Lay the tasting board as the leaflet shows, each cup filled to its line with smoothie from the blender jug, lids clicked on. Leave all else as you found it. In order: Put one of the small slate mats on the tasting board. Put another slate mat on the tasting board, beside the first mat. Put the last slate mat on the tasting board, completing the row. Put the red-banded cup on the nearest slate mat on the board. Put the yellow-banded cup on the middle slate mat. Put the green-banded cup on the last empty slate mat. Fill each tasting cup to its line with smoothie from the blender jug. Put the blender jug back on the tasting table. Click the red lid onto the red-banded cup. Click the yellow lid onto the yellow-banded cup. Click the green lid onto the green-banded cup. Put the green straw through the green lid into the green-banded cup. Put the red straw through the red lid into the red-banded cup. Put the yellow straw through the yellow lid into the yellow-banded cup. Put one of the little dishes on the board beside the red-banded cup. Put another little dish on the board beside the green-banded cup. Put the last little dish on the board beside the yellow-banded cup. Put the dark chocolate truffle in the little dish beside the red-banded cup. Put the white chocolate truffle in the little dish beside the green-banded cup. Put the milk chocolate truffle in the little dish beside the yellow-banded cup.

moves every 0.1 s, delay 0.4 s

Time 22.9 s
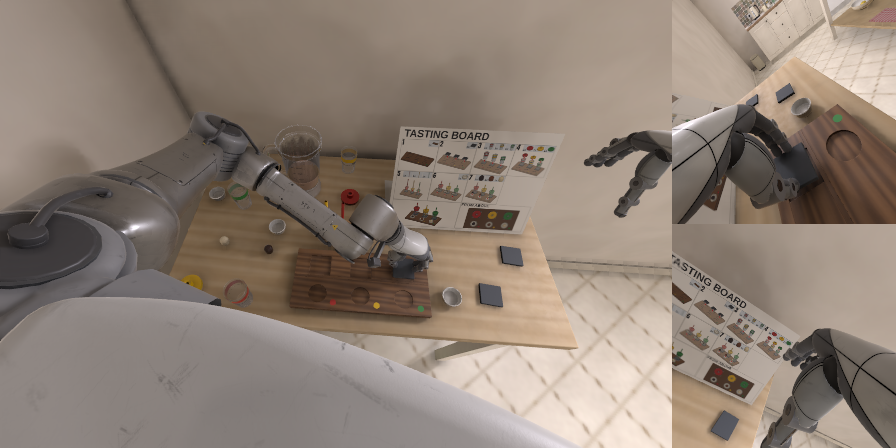C558 R631596335500600500516500599104t509490633i525612635m506613635r489613631e651578230 L548665321500600500400500506039t514475633i525422635m507418635r489453560e442587348 E521558

L498502500502498497500t502471490
L499506501506496492500t502471490
L499508500507495491500t502471490
L497508499505497494500t502471490
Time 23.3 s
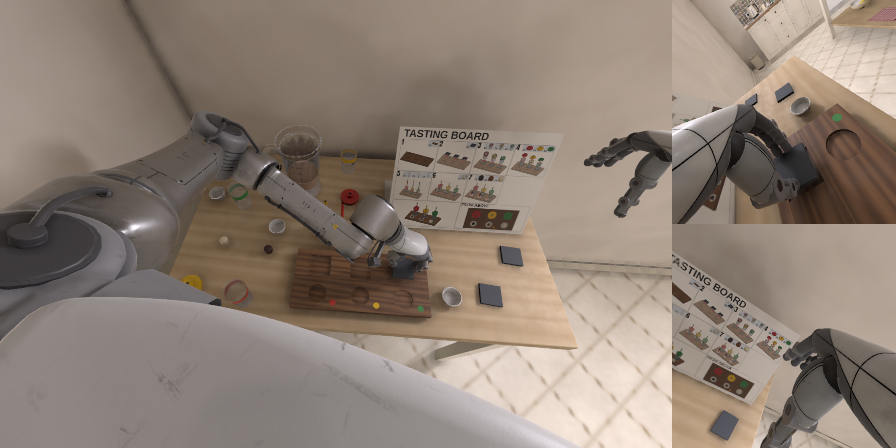C558 R631596335500600500516500599104t509490633i525612635m506613635r489613631e650578230 L547665321499600500400499506039t514475633i525422635m507418635r489453560e442587348 E521558

L498505499t502471490
L498502499501500499500t502471490
L498500498t502471490
L495500497t502471490
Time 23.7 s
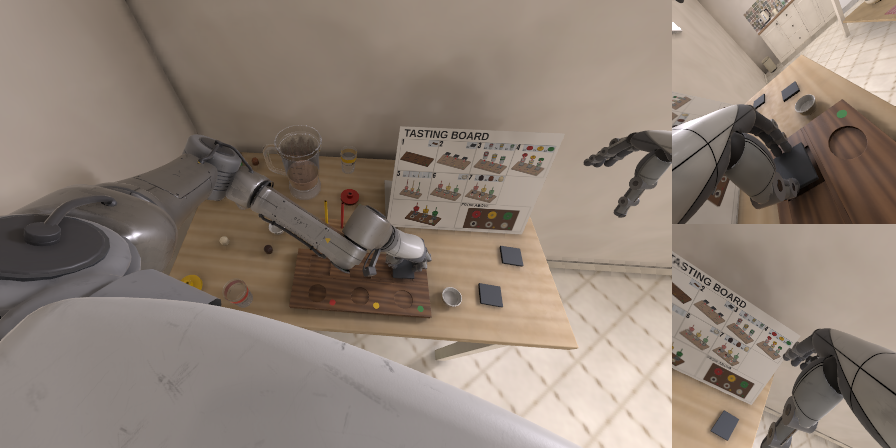C558 R631596335500600500516500599104t509490633i525612635m506613635r489613631e650578230 L548667321508599507400508501039t514475633i525422635m507418635r489453560e437596342 E521558

L495499496t502471490
L496499497t502471490
L497500498498500502500t502472491m499516495
L498501499496500505500t502472491
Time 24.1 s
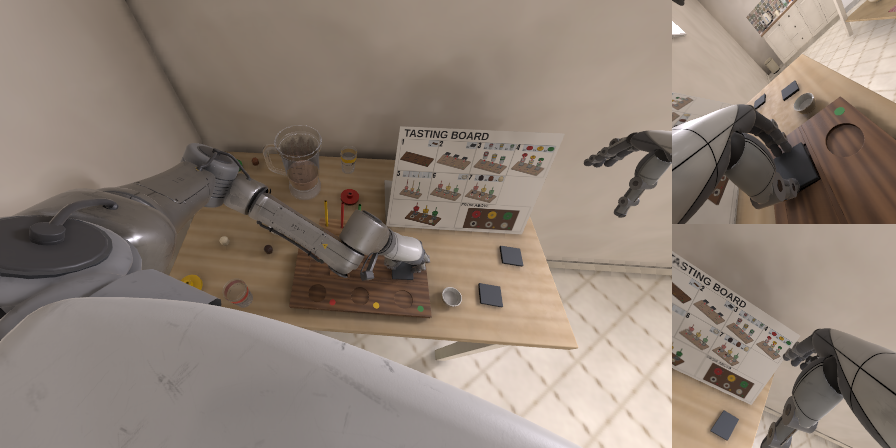C558 R631597335500600500516500599104t509490633i525612635m506613635r489613631e650578230 L547668321509599508400509501039t514475633i525422635m507418635r489453560e435599340 E521558

L500502500495500506500t502472491
L501503501494500507500t502472491
L500502501496500505500t502472491
L500500500498500502500t502472491
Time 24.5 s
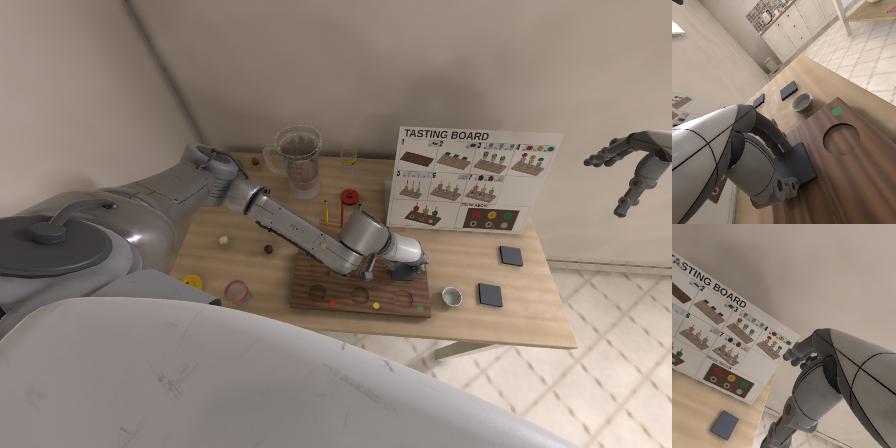C558 R631596335500600500516500599104t509490633i525612635m506613635r489613631e650578230 L547669321507599507400507501039t515474633i525421635m507417635r489453560e435599340 E521558

Lt502472491
L499498500t502472491
Lt502472491
Lt502472491
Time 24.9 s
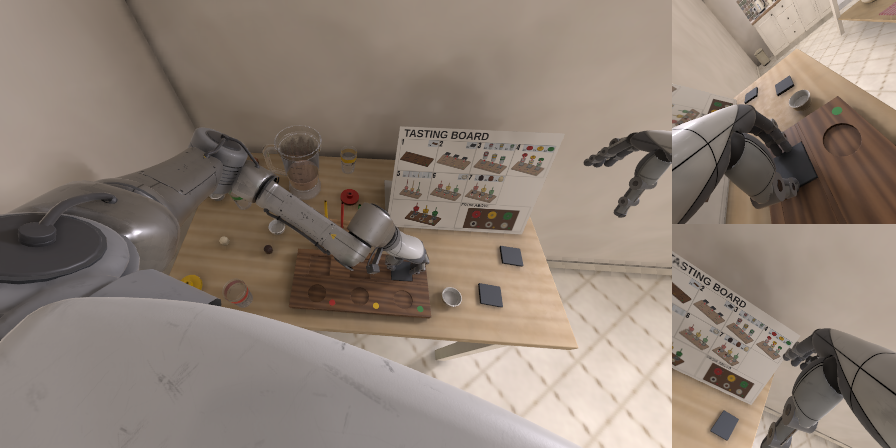C558 R631597335500600500516500599104t509490633i525612635m506613635r489613631e650578230 L547670321500600500400500501039t515474633i525421635m507417635r489453560e440593344 E521558

L499499499t502472492
Lt501477494i499510498m499513496r500500501
Lt499493499i500499500m499503499r500502505
Lt498512500i500488500m500492500r500503508
Lt497517500i500485500m500489500r500500507
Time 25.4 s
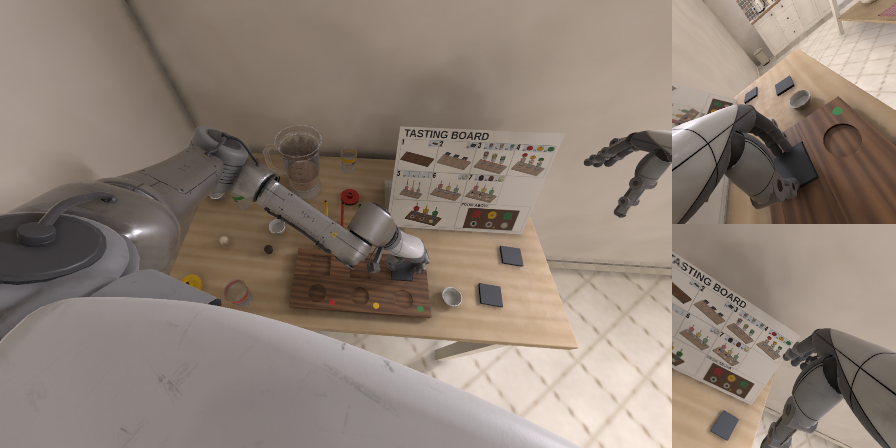C558 R631596335500600500516500599104t509490633i525612635m506613635r489613631e650578230 L547670321500600500400500501039t515475633i525421635m507418635r489453560e441593344 E521558

Lt497518500m500489500r500501506
Lt499508500m500495500
hold
hold
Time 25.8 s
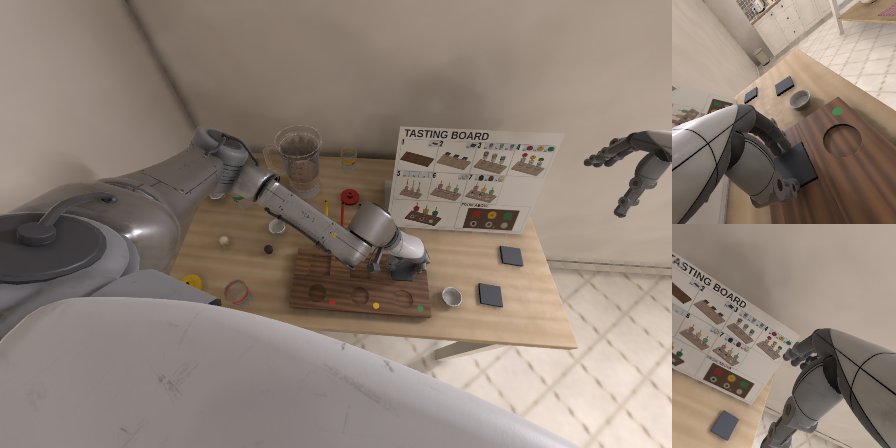C558 R631596335500600500516500599104t509490633i525612635m506613635r489613631e650578230 L547670321500600500400500501049t514479634i525414635m507414635r489456567e441593344 E521558

L499492499
L499480499e503483509
L509473497500501500500e514479512
L525474492500502500500
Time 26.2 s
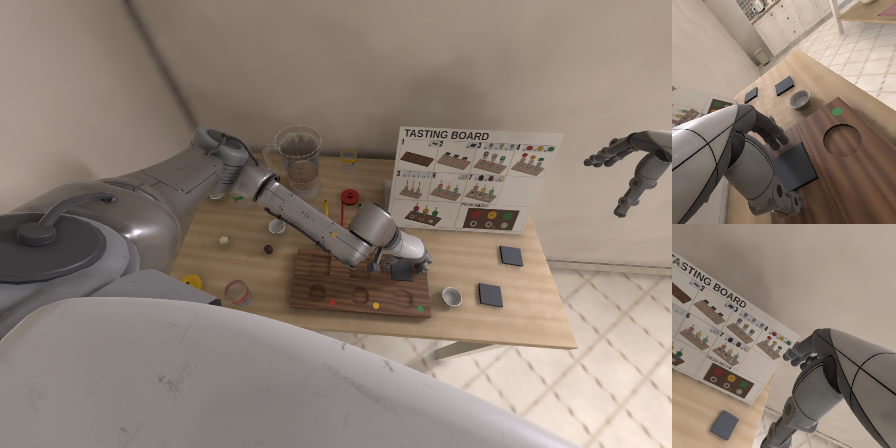C558 R631596335500600500516500599104t509490633i525612635m506613635r489613631e650578230 L547670321500600500400500501070t512492634i525406635m507406635r489457571e441593344 E521558

L540483488500504500500
L549492486500504500500
L554499484500504500500
L554501484500505500500
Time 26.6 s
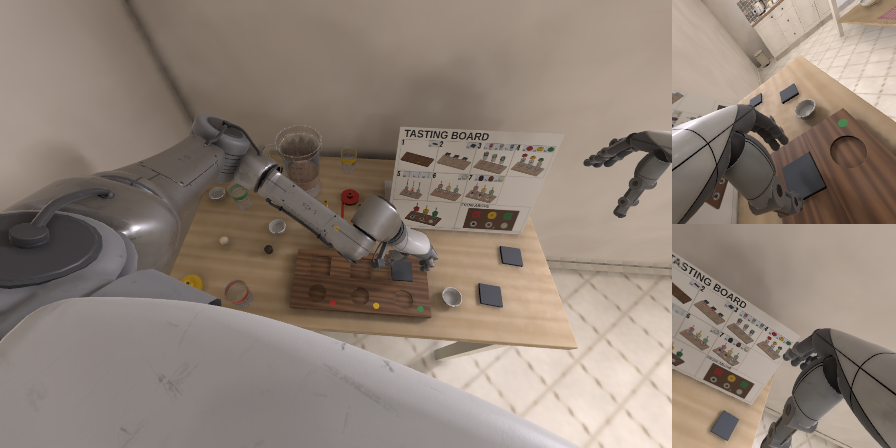C558 R631596335500600500516500599104t509490633i525612635m506613635r489613631e651578230 L550662320500600500400500502070t512492634i525406635m507406635r489457571e443588347 E521558

L553502484500505499500e558495487
L553503485501504499500
L552503485501504499500
L549502485500504499500
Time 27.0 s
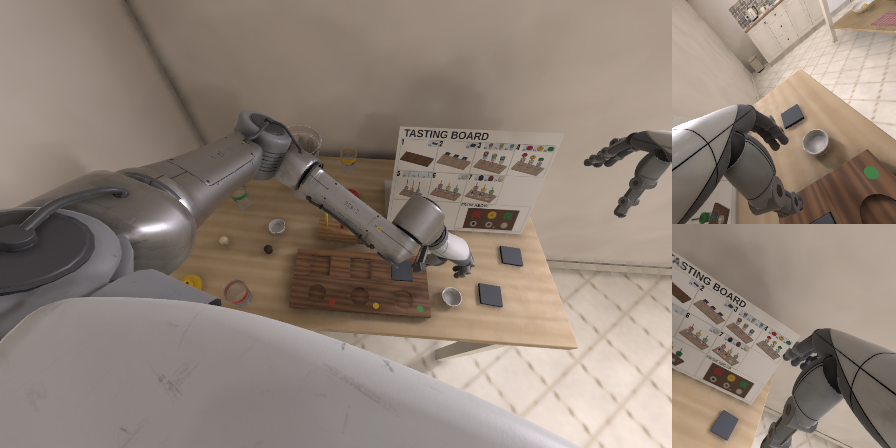C558 R631597335500600500517500599104t509490633i525612635m506613635r489613631e650578230 L571659314499600500400499508070t512492634i525406635m507406635r489457571e463586347 E521558

L542502488500503499500
L532501491
L519500494501501498500
hold
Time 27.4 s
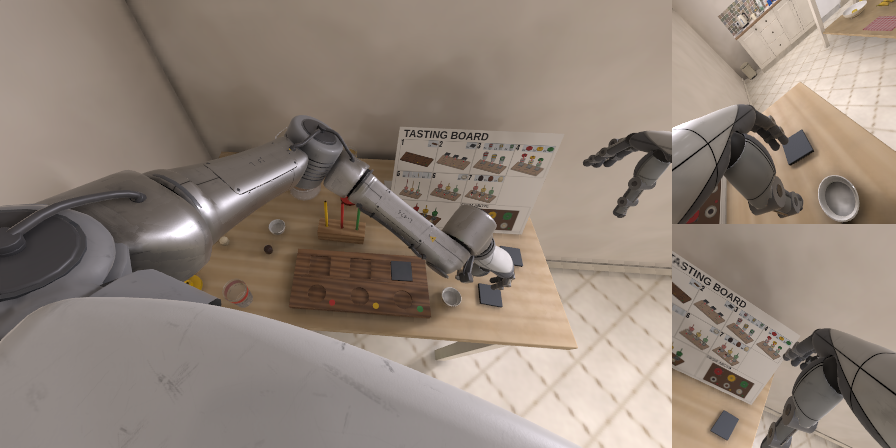C558 R631597335500600500517500599104t509490633i525612635m506613635r489613631e650578230 L594661308498600500401498515069t512492634i525406635m507406635r489457571e487584341 E521558

L499499500
hold
hold
L499506499
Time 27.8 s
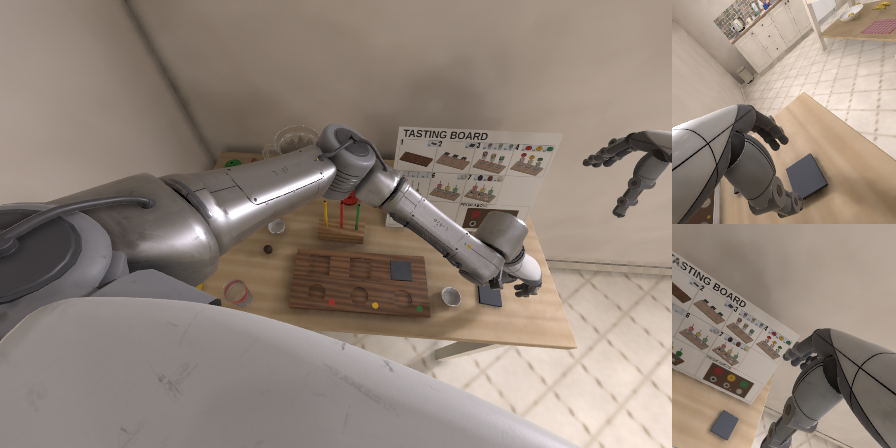C558 R630597335500600500517500599104t509490633i525612635m506613635r489613631e649578230 L606662305499600500402499518069t512492634i525406635m507406635r489457571e501583333 E521558

L499515499
L498521499
L498522499500500500500e505510490
L498521500e506509490
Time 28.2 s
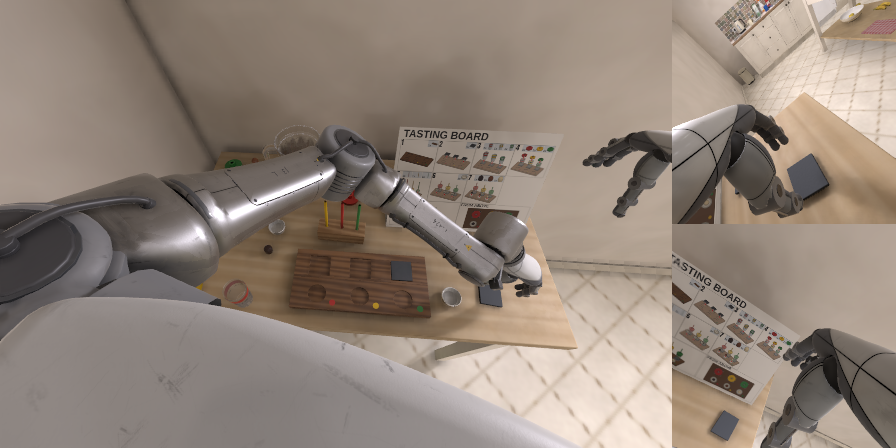C558 R630597335500600500516500599104t509490633i525612635m506613635r489613631e650578230 L607662305500600500402500518069t512492634i525406635m507406635r489457571e501583333 E521558

L499518500e505509490
L499512499e503507492
L498505499
hold
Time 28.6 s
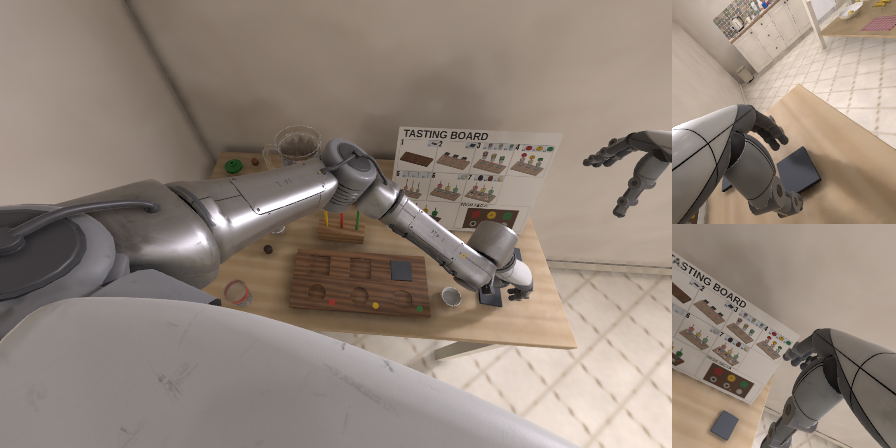C558 R630597335500600500516500599104t509490633i525612635m506613635r489613631e650578230 L606672306499600500402499518069t512492634i525406635m507406635r489457571e502587330 E521558

hold
Lt500498500i500502501m500500501
Lt501495500i500505500m500504500
Lt501494500i500506500m500505500
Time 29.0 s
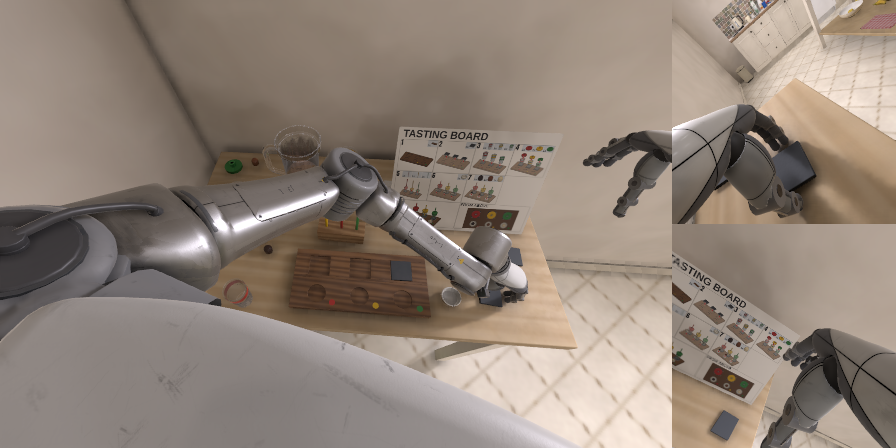C558 R630597335500600500516500599104t509490633i525612635m506613635r489613631e650578230 L607676306500600500402500518069t512492634i525406635m507406635r489457571e503590327 E521558

Lt501495500i500505500m500505500
Lt501496500i500505500m500505500
Lt501496500i500505500m500505500
Li500505500m500505500
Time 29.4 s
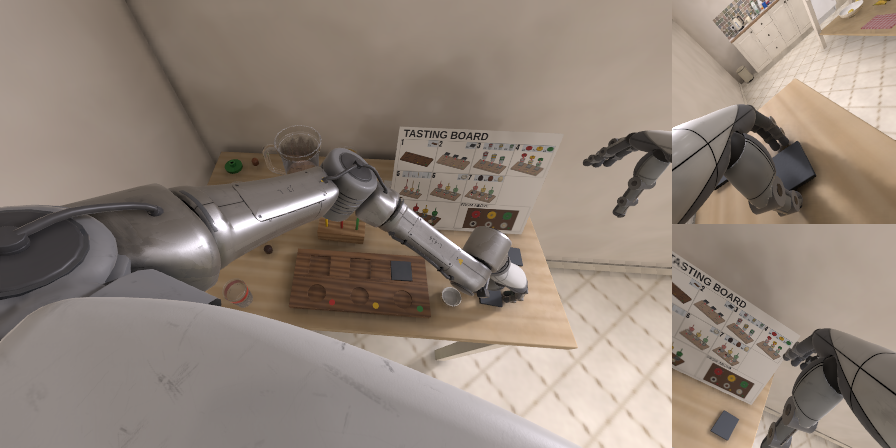C558 R630597335500600500516500599104t509490633i525612635m506613635r489613631e650578230 L607676306500600500402500518064t512489634i525410635m507407635r489457571e502591327 E521558

Lt500501500i500505500m500504500
Lt500493500i500504500m500503500
Lt502478496i499509499m500508498r500499497
Lt503465492i499515498m500514497r500500497
